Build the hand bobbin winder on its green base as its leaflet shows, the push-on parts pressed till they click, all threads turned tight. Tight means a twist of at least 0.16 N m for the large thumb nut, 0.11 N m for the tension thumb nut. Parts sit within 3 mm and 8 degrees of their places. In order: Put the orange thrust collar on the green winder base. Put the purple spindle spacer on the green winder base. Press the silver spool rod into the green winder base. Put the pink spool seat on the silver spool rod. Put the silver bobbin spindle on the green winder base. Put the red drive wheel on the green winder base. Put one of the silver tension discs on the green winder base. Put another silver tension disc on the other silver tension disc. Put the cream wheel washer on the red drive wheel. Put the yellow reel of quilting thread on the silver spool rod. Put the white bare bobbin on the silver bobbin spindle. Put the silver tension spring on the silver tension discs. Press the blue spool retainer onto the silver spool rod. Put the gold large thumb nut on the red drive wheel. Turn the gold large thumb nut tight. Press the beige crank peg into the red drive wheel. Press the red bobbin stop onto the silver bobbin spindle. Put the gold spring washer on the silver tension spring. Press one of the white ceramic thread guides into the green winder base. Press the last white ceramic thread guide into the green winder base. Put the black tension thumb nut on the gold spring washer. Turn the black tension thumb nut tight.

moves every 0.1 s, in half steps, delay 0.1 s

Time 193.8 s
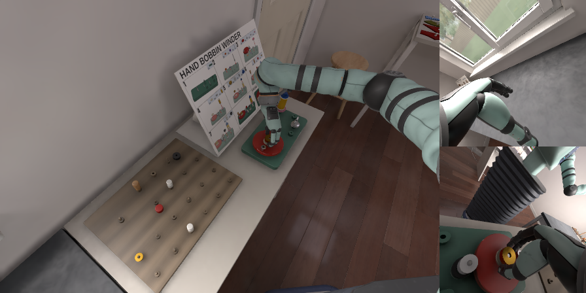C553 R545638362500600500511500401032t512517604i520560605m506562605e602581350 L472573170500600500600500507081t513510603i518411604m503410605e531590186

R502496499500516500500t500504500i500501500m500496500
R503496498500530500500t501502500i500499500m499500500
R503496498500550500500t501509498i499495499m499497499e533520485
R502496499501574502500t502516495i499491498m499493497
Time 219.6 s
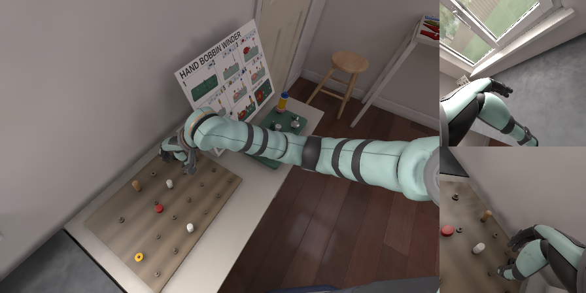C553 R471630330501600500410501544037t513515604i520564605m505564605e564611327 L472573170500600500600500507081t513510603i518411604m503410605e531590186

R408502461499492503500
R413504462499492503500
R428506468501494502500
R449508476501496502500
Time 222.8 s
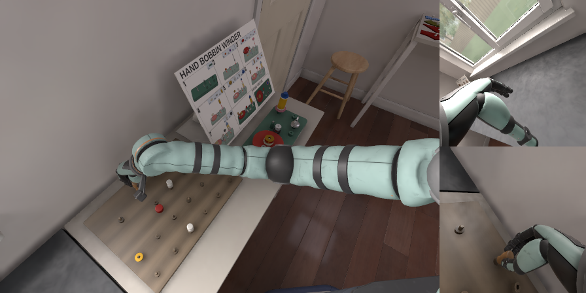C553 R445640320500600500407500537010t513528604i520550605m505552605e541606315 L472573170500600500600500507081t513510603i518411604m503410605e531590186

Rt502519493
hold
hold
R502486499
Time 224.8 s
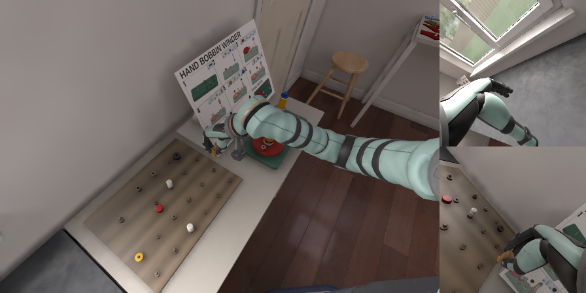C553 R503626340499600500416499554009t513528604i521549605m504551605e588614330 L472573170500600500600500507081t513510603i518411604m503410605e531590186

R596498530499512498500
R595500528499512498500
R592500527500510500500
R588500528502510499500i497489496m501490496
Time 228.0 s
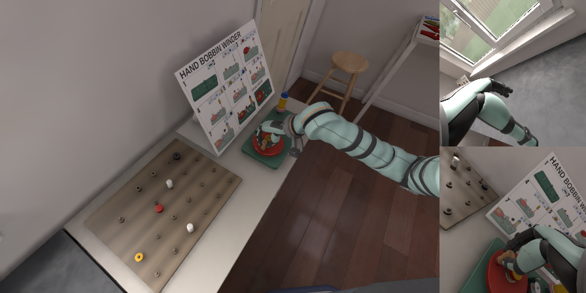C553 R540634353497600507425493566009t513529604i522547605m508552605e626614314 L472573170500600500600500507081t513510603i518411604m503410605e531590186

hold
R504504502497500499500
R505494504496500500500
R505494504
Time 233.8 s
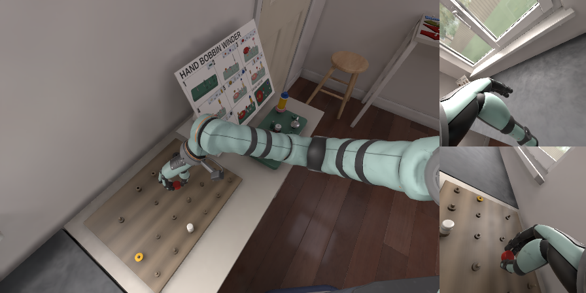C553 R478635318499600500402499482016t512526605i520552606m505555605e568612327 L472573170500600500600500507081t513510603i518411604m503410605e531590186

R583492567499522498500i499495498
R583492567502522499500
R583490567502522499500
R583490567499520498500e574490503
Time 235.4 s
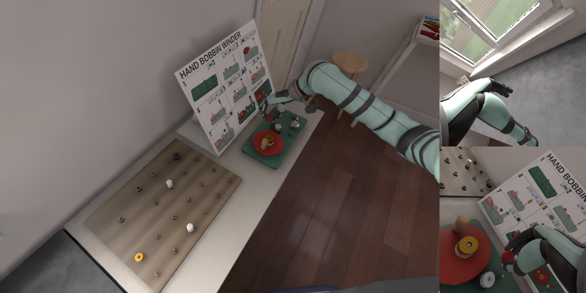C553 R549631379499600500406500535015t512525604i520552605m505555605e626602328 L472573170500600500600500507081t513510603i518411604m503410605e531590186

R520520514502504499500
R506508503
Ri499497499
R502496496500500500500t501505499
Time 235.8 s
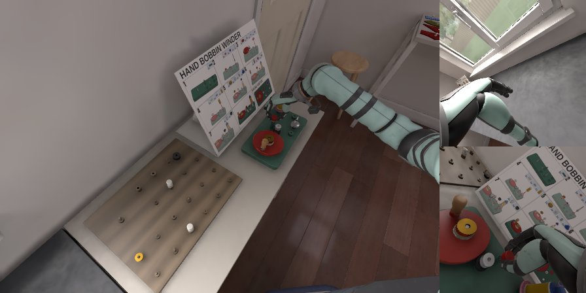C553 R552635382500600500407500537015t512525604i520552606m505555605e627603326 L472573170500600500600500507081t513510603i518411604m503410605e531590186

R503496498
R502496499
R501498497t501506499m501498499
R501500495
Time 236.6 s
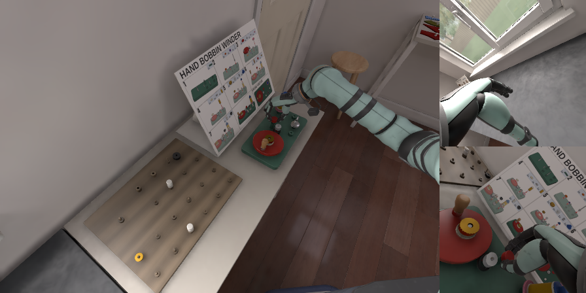C553 R552636381500600500407500537016t512525605i520552605m506555605e627604326 L472573170500600500600500507081t513510603i518411604m503410605e531590186

R502504499
hold
hold
R503502498t501508498i500496499m499497499
R503506498t502514496i499493498m499494498
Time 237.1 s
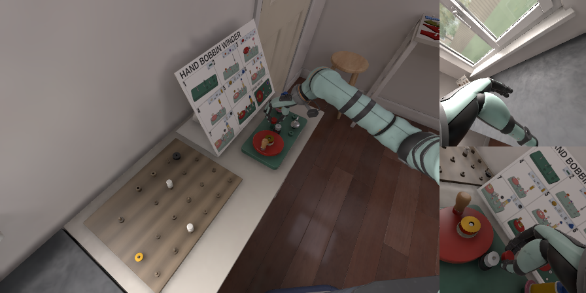C553 R552637381500600500407500537016t512525605i520552605m506555605e627605325 L472573170500600500600500507081t513510603i518411604m503410605e531590186

R501510497t503520493i498490497m499491497
R501514497i498489496m500491496
R502518499t503522491i498489496m500490496
R502522499t503524490i498488496m500489496
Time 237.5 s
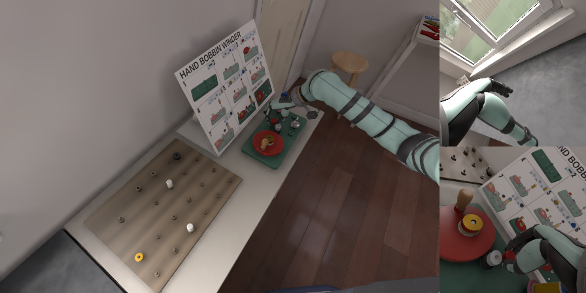C553 R552639381500600500407500537014t512527604i520551605m505554605e627606325 L472573170500600500600500507081t513510603i518411604m503410605e531590186

R502520499t503527488i498487495m500488495
R503512501
R504496502m500486494
R502474503t499518492i499495498m499490496
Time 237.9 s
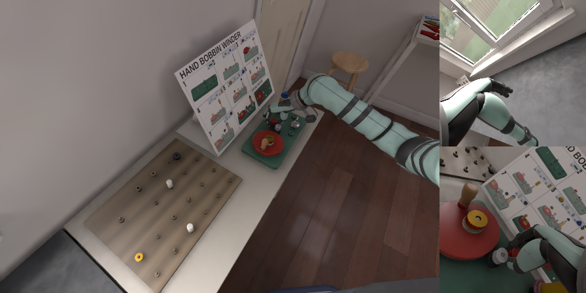C553 R552642381500600500407500537004t515532603i519545603m506552603e626607324 L472574170500600500600500507081t513510603i518411604m503410605e531590186

R501472502t498516493i499497499m499491497
Rt500516493i498494498m499493497
Rt499513495i499495499m499494498
Rt499510497i499497499m499496498
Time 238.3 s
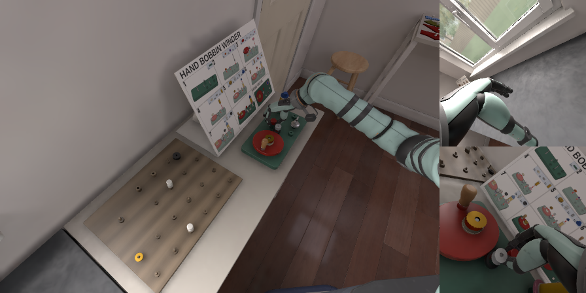C553 R552641381501600500407501537007t515530604i520547604m506553605e627606324 L472573171500600500600500507081t513510603i518411604m503410605e531590186

Rt498507498i500497499m500495498
Rt501515493i498492497m500491496e493506500
Rt500509496i499494498m500495499
Rt500506498i499495499m500498500
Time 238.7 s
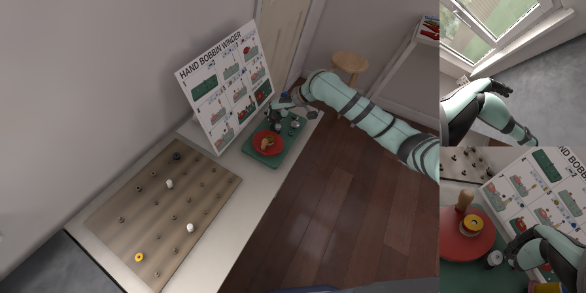C553 R552639381500600500407500537000t515538601i519545604m505547603e627606325 L472573170500600500600500507081t513510603i518411604m503410605e531590186

R504500500t500507497i499495498m500498499
R504508500t500509497i499493498m500497499
R502516499m500496499
R502522499
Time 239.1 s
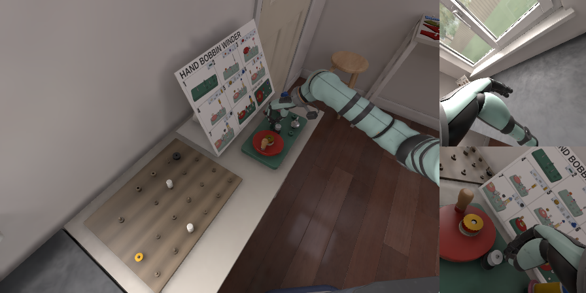C553 R552639381500600500407500537000t515538602i519545605m505547603e626606324 L472573170500600500600500507081t513510603i518411604m503410605e531590186

R503528501t499507497i499494497m500497499
R503530501t499503499i499496498m500498500
R501526502t499501500i499497499m500499501
R501512502t499502500m500498501
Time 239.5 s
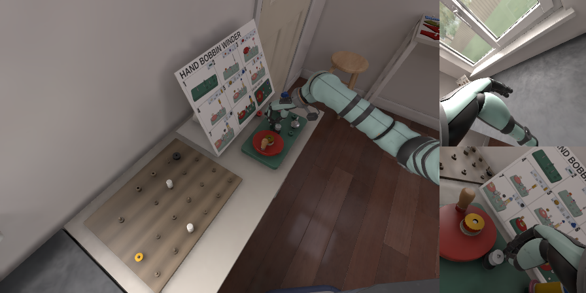C553 R553639381499600501407499537000t515539601i520545605m505548603e626607324 L473574169500600500600500507081t513510603i518411604m503410605e531590186

R501498502t499506498i498494498m500496500
R503496501t499505499m500497500
R502496499t499504499i499496498m500498500
Rt498502500i500497499m500499500
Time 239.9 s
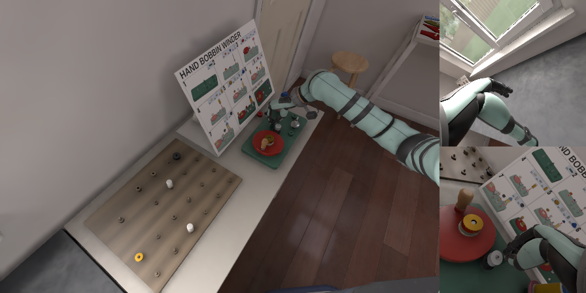C553 R552639381500600500407500537000t515537602i520545605m505546604e627606325 L472574170501600500600499507081t513510603i518411604m503410605e531590186

Rt498500500i500498499m500501500
Rt498499500
R503496501t498497501i499501500m500502501
R503494501t498492501i500506500m500505501
R502492499t498489501i500509500m500506501
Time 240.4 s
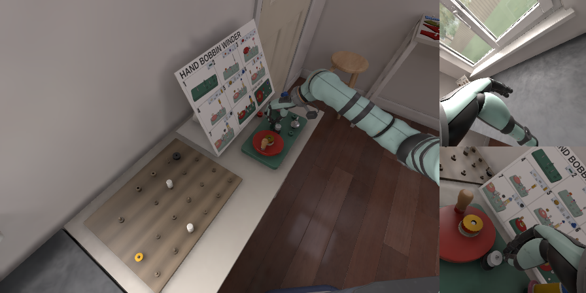C553 R552639381500600500407500537000t515535603i520545605m505548604e627605325 L472573170500600500600500507081t513510603i518411604m503410605e531590186

R502486499500502500500t499490501i500508501
R501474502500510500500t499494500m500503500
R499464505500520500500i500502500
R497474511500528500500e491502505
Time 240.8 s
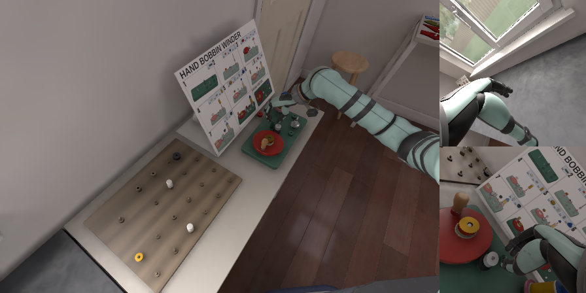C553 R552636382500600500409500541017t513525604i520554606m505554605e627604326 L472573170500600500600500507081t513510603i518411604m503410605e531590186

R496492516502534499500
R496500516502536499500
R496502516502536499500
R496502516502538499500
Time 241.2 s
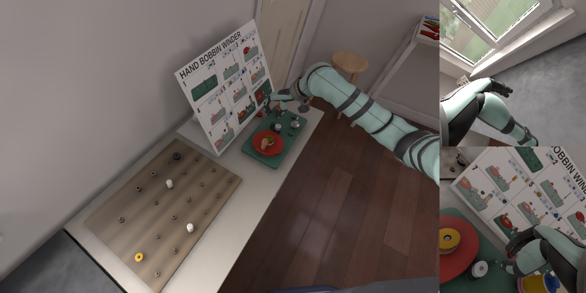C553 R551633385501600500421501562018t512524604i520554605m505555605e625605327 L472573170500600500600500507081t513510603i518411604m503410605e531590186

R495502515502538499500
R496502514502536499500
R496502516502536499500
R496502516502536499500
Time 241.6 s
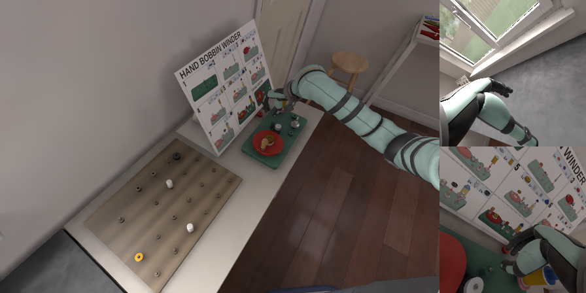C553 R550635389502600500442501582018t512524604i520554605m505555605e620608327 L472573170500600500600500507081t513510603i518411604m503410605e531590186

R496502516501536497500
R495500515501538497500
R495500515502538499500
R497502515502536499500
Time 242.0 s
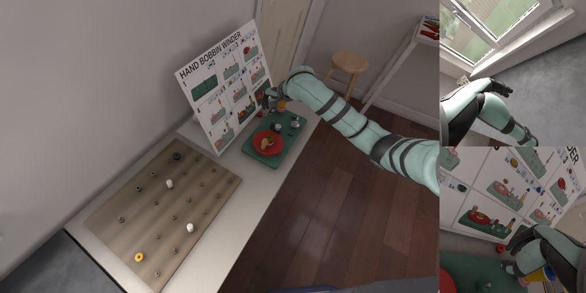C553 R548636393503600500468501595018t512524604i520554605m505555605e612611328 L472573170500600500600500507081t513510603i518411604m503410605e531590186

R497502515502536499500
R495502515502536499500
R495502515502536499500
R496500516502536499500
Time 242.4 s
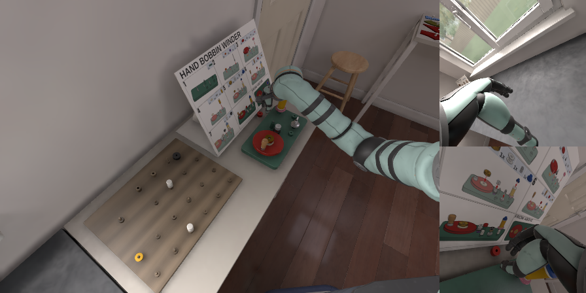C553 R547637397503600499496501600018t512524604i520554605m505555605e602614328 L472573170500600500600500507081t513510603i518411604m503410605e531590186

R496500516501536497500
R495502515501536497500
R496504514502534499500
R497508511502526499500
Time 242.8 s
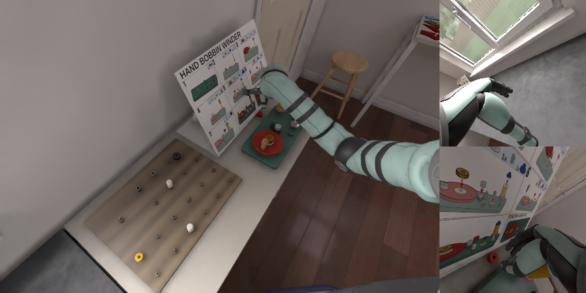C553 R545638401504600499524500597018t512524604i520554605m505555605e590615329 L472573170500600500600500507081t513510603i518411604m503410605e531590186

R499510505502518499500
R501506502
R502500499500502500500
hold
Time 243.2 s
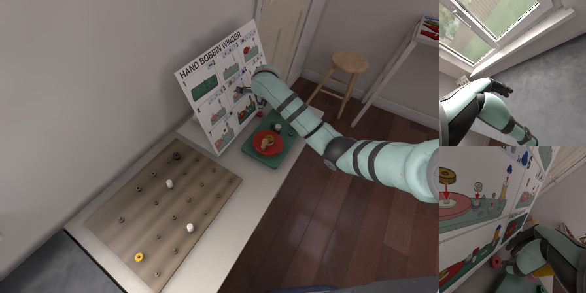C553 R545641403504600499538500592018t512524604i520554605m505555605e585615329 L472573170500600500600500507081t513510603i518411604m503410605e531590186

hold
hold
Rt500496501i500505501m500497498
Rt500486502i498517502m499487488
Rt500475501i497527501m499481472
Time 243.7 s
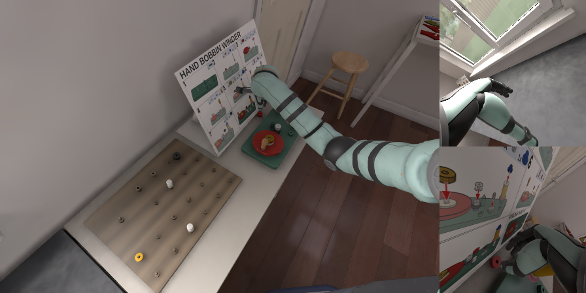C553 R545641403504600498538500592021t512522605i520558606m505553603e584614329 L472573170500600500600500507081t513510603i518411604m503410605e531590186

Rt500471499i495527498m500486467
Rt501479497i495518496m501495474
Ri496508497
Rt500496499m501500495
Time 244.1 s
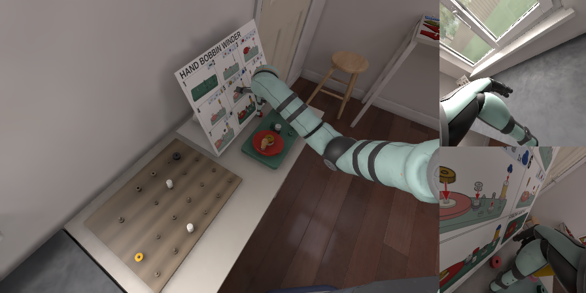C553 R545641403504600498538500592057t513492604i514587605m505536567e584614329 L472573170500600500600500507081t513510603i518411604m503410605e531590186

Rm500501496
hold
hold
Rt500502501i500497501
R502498499t500508501i500491500
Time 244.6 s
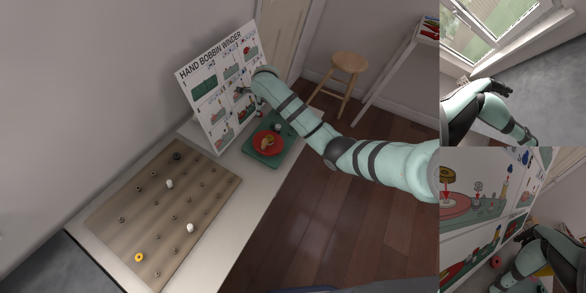C553 R545641403504600498538500592059t513490603i513586605m505537562e584614329 L472573170500600500600500507081t513510603i518411604m503410605e531590186

R502500499t500512501i499488500
Rt500511500i500491499
R503498498t500509499i500490499
R503500498t500507499i500488500
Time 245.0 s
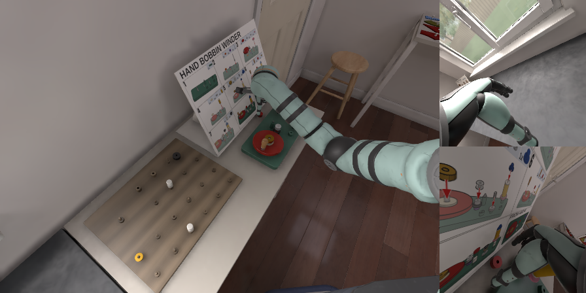C553 R545642403504600498538500592042t513501606i513574605m505537562e585614329 L472573170500600500600500507081t513510603i518411604m503410605e531590186

Rt500510500i500494500
R501498497t500511500i500495500
R501498497t500501500i500499500
R502500499t500501500i500494500m500500499
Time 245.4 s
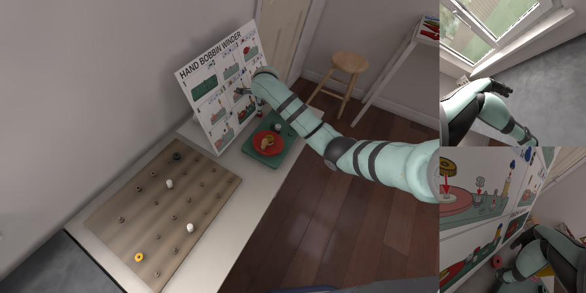C553 R545642403504600498538500592026t513512605i513564605m505537562e585615329 L472573170500600500600500507081t513510603i518411604m503410605e531590186

Ri500499500m500499500
R502498499t500505500i500499500m500500501
R501498497t500505500m500500501
R502502496t500502500i500498500
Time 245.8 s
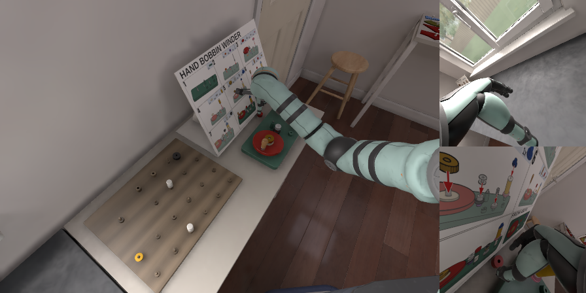C553 R545643403504600498538500592023t513513605i513562605m505536562e585615329 L472573170500600500600500507081t513510603i518411604m503410605e531590186

R502514496t500505499i500493499m500500498
R502524496t500502500i500499500m501500500
R503526498t500501500i500502500m500500501
R503522498m500500501
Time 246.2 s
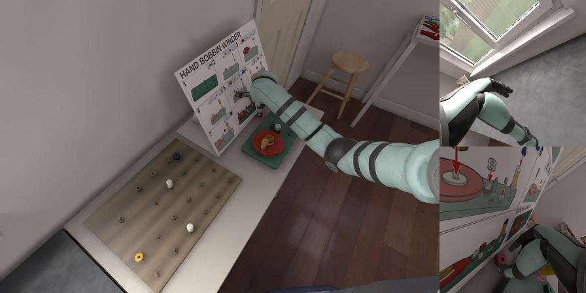C553 R545646403504600498538500592017t513518604i513558605m505536561e585615328 L472573170500600500600500507081t513510603i518411604m503410605e531590186

R503512498
hold
hold
R501496497t500503500i500498500
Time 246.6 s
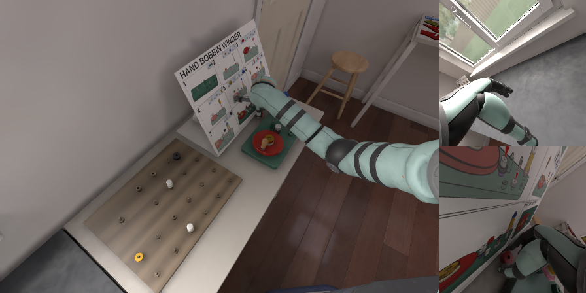C553 R545650403504600498538500592019t513518604i513561605m505536562e586615328 L472573170500600500600500507081t513510603i518411604m503410605e531590186

Rt500509500i500493500
R500496500t500506500
Rt500505499i500496499m500500499
Rt501508498i501493498m500500497
